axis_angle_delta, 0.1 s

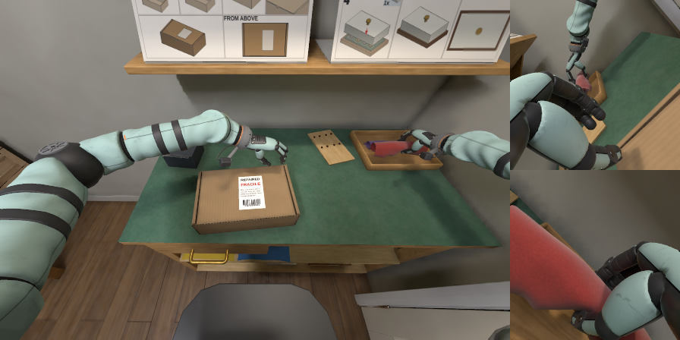R 612 -548 91, 29 1 -96, 96 0 29, 20, tips 13 24 104, 17 55 105, 4 58 105. L 496 -62 144, 2 -39 -92, -3 92 -39, 29, tips 12 -19 104, 18 -60 105, 3 -60 105. Base. Head 0 43. Camera 155 -2 537, 62 0 -79, 0 -100 0

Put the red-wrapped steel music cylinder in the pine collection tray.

right position: 1.9 -1.4 -0.2; rotation: -0.16 -0.98 -0.07 3.0; gripper: 0.6; thumb: 0.2 1.4 -0.4; index: -0.1 -1.1 -0.3; middle: 0.0 -0.5 -0.1
left position: 0.0 0.0 0.0; rotation: -0.96 -0.21 -0.20 0.1; gripper: 2.9; thumb: 0.0 -0.1 0.0; index: 0.0 0.1 0.0; middle: 0.0 0.0 0.0
base: 0.0 0.0 0.0
head: -0.1 -0.1
